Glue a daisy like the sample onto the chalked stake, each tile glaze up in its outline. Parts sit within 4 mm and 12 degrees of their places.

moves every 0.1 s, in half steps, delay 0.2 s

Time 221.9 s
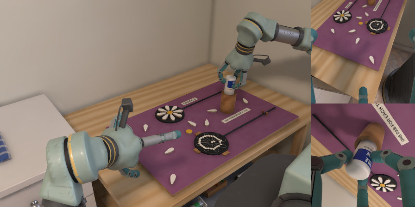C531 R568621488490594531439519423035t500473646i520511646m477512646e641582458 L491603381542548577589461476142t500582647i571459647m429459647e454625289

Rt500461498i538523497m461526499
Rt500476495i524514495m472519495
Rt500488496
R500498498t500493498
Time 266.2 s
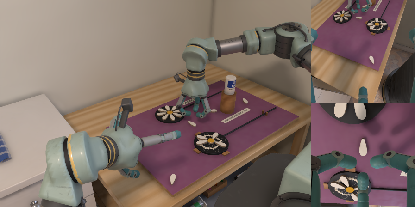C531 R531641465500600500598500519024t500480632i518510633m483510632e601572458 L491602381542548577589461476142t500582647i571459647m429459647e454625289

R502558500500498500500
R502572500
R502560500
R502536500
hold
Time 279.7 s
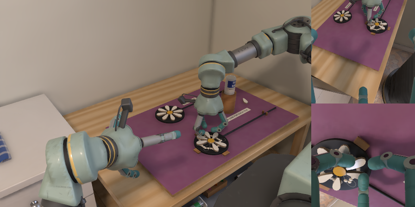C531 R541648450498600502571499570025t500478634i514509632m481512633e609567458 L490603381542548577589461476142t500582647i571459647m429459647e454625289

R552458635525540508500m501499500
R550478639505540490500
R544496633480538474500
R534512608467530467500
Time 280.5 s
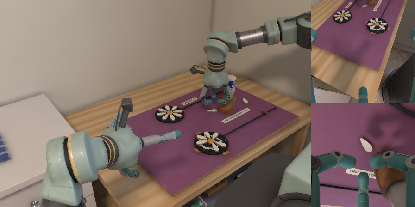C531 R553640484507599510589489543024t500480633i517509633m483510633e615564458 L490603381542548577589461476142t500582647i571459647m429459647e454625289

hold
hold
hold
hold
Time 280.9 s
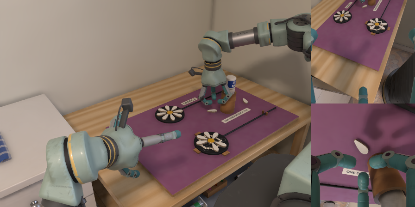C531 R554642487512599502590488542024t500480633i517509633m483510633e610566458 L491602381542548577589461476142t500582647i571459647m429459647e454625289

R500512500496500500500t500497500i503502500m497501500
R500526500492500501500
R500542500490500501500t500498500
R502550500490500501500
R502548500
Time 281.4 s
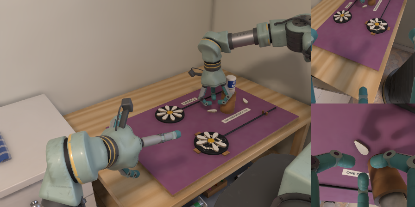C531 R554643487512599500590489542028t500478633i519511633m481511633e609567458 L491602381542548577589461476142t500582647i571459647m429459647e454625289

R502544498
R502528498
hold
R500504498
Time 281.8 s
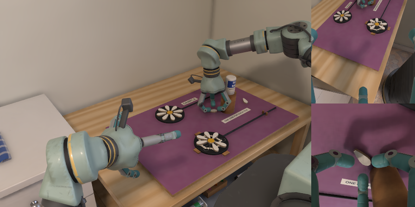C531 R554650487512599496590491543030t500477633i520511633m480511633e608572459 L491603381542548577589461476142t500582647i571459647m429459647e454625289

hold
hold
R502498498
hold
hold
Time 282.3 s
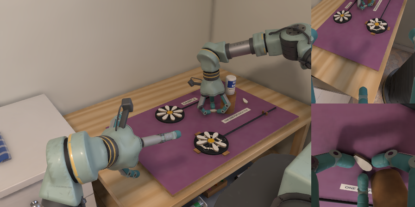C531 R554653487512599496590491543030t500478632i520511633m480511633e608574460 L491602381542548577589461476142t500582647i571459647m429459647e454625289

R502498496
hold
hold
R502498498
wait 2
Rt500505500i495497500m505497500
hold
Rt500505500m505497500
Rt500504500i495497499m505497499
Rm505497499
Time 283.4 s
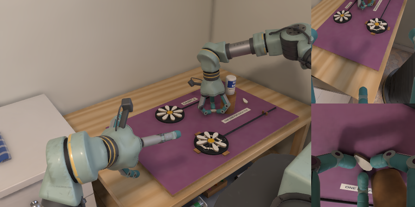C531 R554653487512599496590491543023t500481632i517510633m483509633e608574460 L491602381542548577589461476142t500582647i571459647m429459647e454625289

Rt500499500i499500499m501499499
Rt500501498i496498497m504498497
Rt500503497i493497496m507497495
Rt500504497i493496496m508497495
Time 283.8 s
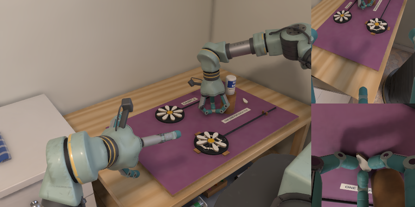C531 R554653487512599496590491543017t500483633i515508633m486507633e608574460 L491602381542548577589461476142t500582647i571459647m429459647e454625289

Ri493496496
R499496488
R493494469
R486494455
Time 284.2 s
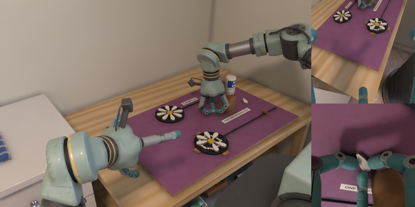C531 R554653487512599496590491543016t500484632i515508632m487506633e608574460 L491602381542548577589461476142t500582647i571459647m429459647e454625289

R483496446
R484498454t500502499i493498496m505499497
R491498469i494498497m504500498
hold
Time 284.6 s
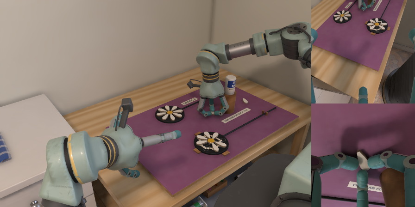C531 R552653481512599496590491543016t500484631i515507633m487506632e608573459 L491602381542548577589461476142t500582647i571459647m429459647e454625289

hold
Rt500501499
hold
hold
Rt500501500i497499498m502500499
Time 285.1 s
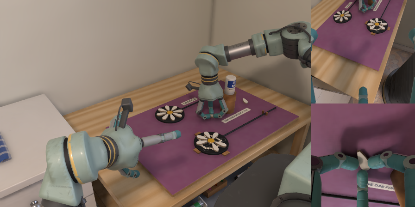C531 R551653478512599496590491543016t500484631i515508633m487506632e608572459 L491603381542548577589461476142t500582647i571459647m429459647e454625289

Rt500501500i499500500m501500500
Rt500498500i501501500m499501500
Rt500497500i503502500m497502500
hold
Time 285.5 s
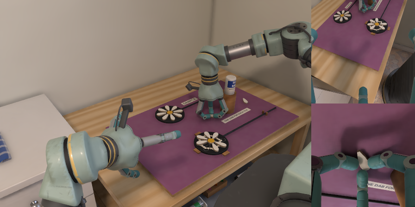C531 R551653478512599496590491543016t500484632i515508632m487506632e608572459 L491602381542548577589461476142t500582647i571459647m429459647e454625289

Ri502501500m496502500
Rm498502500
Rt500499501i499500500
R502498500501478508500
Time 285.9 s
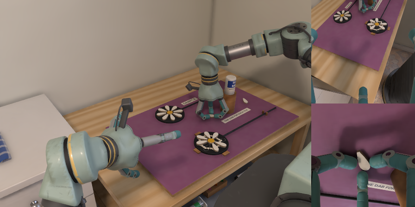C531 R551653478512599496590491543022t500481632i518509632m484508632e608573459 L491603381542548577589461476142t500582647i571459647m429459647e454625289

R504496504504438520500
R506496505504422526500
R506496503504436520500
R504496500
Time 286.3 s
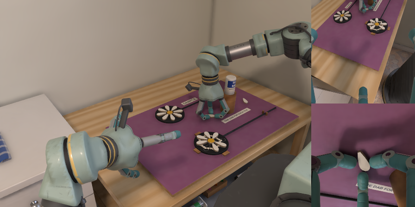C531 R550653478509600497586494551023t500480632i517509632m483509632e610573460 L490603381542548577589461476142t500582647i571459647m429459647e454625289

hold
hold
hold
hold
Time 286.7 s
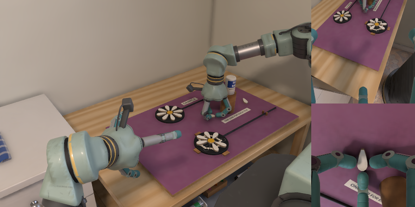C531 R551653479500600500569500572023t500480632i517509632m483509632e616573460 L491602381542548577589461476142t500582647i571459647m429459647e454625289

Rt500505500i496498500m504498500
hold
Rt500505500i496498500m504498500
Rt500504500i496498500m504498500
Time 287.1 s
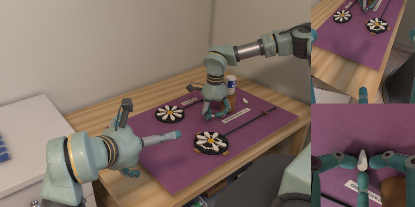C531 R551653479500600500569500573019t500483633i515509633m485509632e616573460 L491602381542548577589461476142t500582647i571459647m429459647e454625289

Rt500500499i498499499m502499499
Rt500502497i495497496m505497496
Rt500504496i493495494m507496494
hold
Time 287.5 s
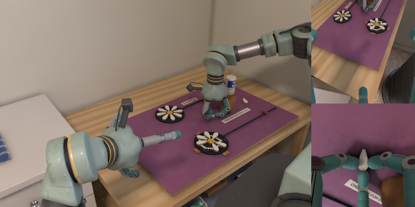C531 R551653479500600500569500573016t500484633i514508633m487508633e616573460 L491602381542548577589461476142t500582647i571459647m429459647e454625289

R502490498t500506497m506497496
R502478498
R503462488506496505500
R505448470517490512500
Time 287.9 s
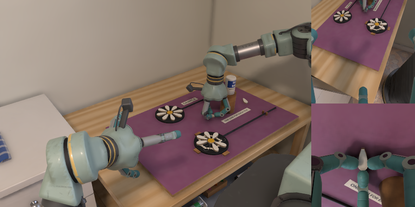C531 R551653479500600500569500573015t500484633i513508633m487507632e616573460 L491602381542548577589461476142t500582647i571459647m429459647e454625289

R510444439530480519500
R513450403542470524500e567462488
R514462373540460522500
R513478353527452512500
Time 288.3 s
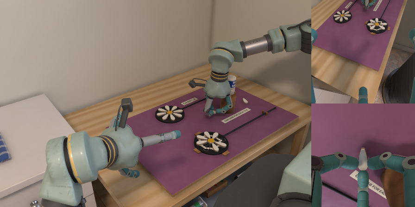C531 R551646474494599510564496576015t500484633i513508633m487507632e621569459 L491603381542548577589461476142t500582647i571459647m429459647e454625289

R511494352504452498500
R508510368482454480500
R506522394469464469500
R503530426465474469500
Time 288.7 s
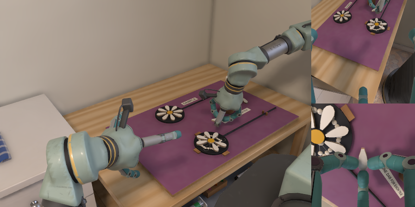C531 R553642453484597520545488589015t500484633i513508633m487507632e627564457 L491602381542548577589461476142t500582647i571459647m429459647e454625289

R502528454470484475500t500506496i494494495m505496497
R502518478
R503508490491496493500
hold
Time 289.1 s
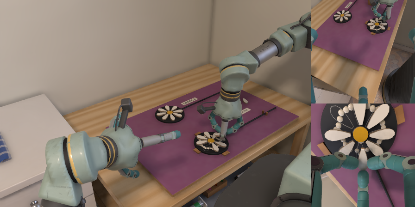C531 R553647441498600503531498595015t500484633i513508633m487507632e619564458 L490603381542548577589461476142t500582647i571459647m429459647e454625289

hold
hold
R502508502
R502516504500498500500
R502520504
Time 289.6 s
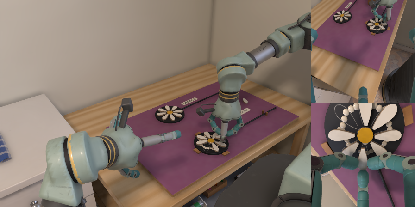C531 R553648440500600500530500596015t500484633i513508633m487507632e617565458 L491602381542548577589461476142t500582647i571459647m429459647e454625289

R502518502
R502512500
hold
Ri495493495
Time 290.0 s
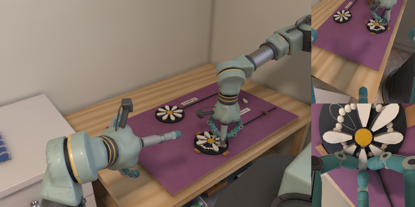C531 R553651441500600500529500596015t500484633i513508633m487507632e617567459 L491603381542548577589461476142t500582647i571459647m429459647e454625289

hold
hold
R502498500
hold
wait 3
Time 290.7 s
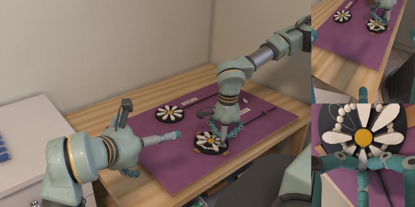C531 R553651441500600500529500596015t500484633i513508633m487507632e617567459 L491603381542548577589461476142t500582647i571459647m429459647e454625289

hold
Ri495493495m504497497
hold
Rt500504497i496495496m503498498
Rt500501499i499498499m501499499
Rt500499500i501501500m499500500
Rt500498500i502501500m498501500
Rt500496500i504502500m496502500
Rm497502500
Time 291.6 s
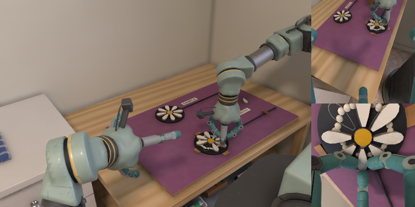C531 R553651441500600500529500596016t500483633i514508632m487507632e617567459 L491602381542548577589461476142t500582647i571459647m429459647e454625289

hold
Rt500498501i502502501
R500496498t500498501
R500486498
R506476503502504500500t500498501i502501501
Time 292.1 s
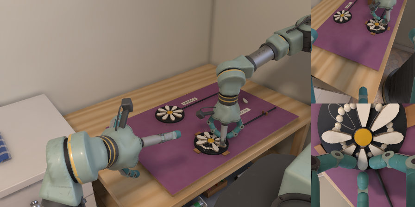C531 R553651441500600500529500596023t500480632i516509632m484509632e617567459 L491602381542548577589461476142t500582647i571459647m429459647e454625289

R528464519506514503500t500500501m499501500
R559458537509532507500t500501500i500499500
R601458559515560511500
R634462576518584518500t500501499
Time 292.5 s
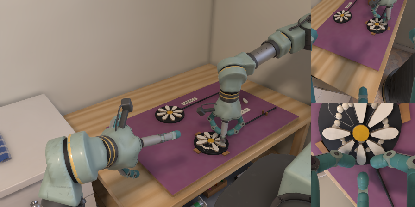C531 R555648442499600501532499595025t500479633i518510633m483509632e618566458 L490603381542548577589461476142t500582647i571459647m429459647e454625289

R650466592518606518500i499500500
R649472604516618520500
R632476618509628517500
R611480630503630514500
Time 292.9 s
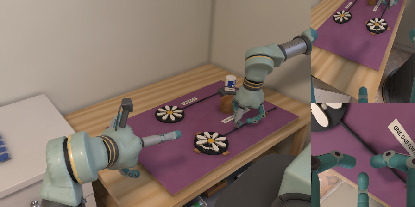C531 R574642455494599512570496572024t500480633i517510633m483510632e643567455 L491602381542548577589461476142t500582647i571459647m429459647e454625289

R583482648493632511500
R558486658483628509500
R526494659477616506500
R501502647474598504500
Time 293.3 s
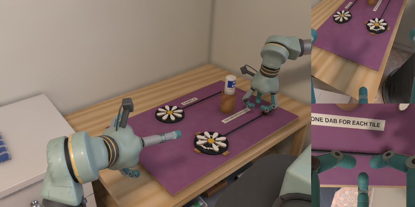C531 R591639475496599516599503510024t500480632i517510633m483510632e662574449 L491602381542548577589461476142t500582647i571459647m429459647e454625289

R480512615478570500500
R473516580482544498500
R478512544490522499500
R486506519
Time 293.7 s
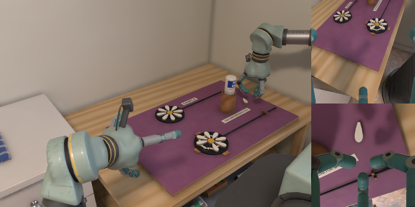C531 R592640497499600503591502459024t500480632i517510633m483510632e652573453 L491603381542548577589461476142t500582647i571459647m429459647e454625289

hold
hold
hold
hold
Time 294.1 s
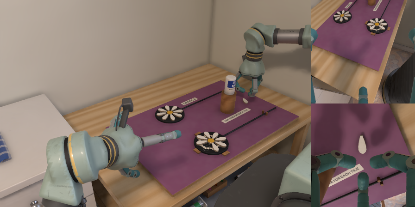C531 R590642501500600500588500453024t500480632i517510633m483510632e644574456 L491602381542548577589461476142t500582647i571459647m429459647e454625289

hold
hold
R500496498
R500494498
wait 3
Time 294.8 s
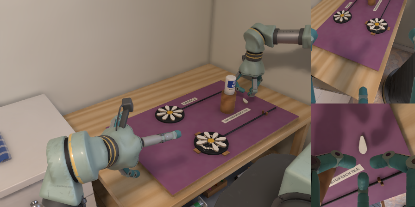C531 R590642501500600500589500454024t500480632i517510633m483510632e644574456 L491602381542548577589461476142t500582647i571459647m429459647e454625289

R500502498
R502530504500492500500
R501558508500486500500
R501568508500484500500
R500558504
